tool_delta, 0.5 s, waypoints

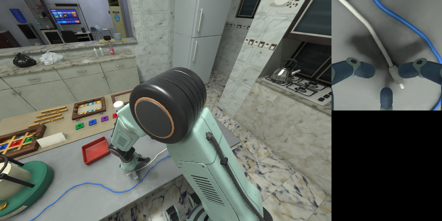R -176 654 228, 0 100 0, -52 0 -86, 35, tips 0 -26 133, 22 13 133, -22 12 133. Base. Camera 678, 0 68 73, 100 0 0

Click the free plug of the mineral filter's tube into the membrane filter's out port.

R504501523501500509492t500506500i495497500m506497500 B501500500
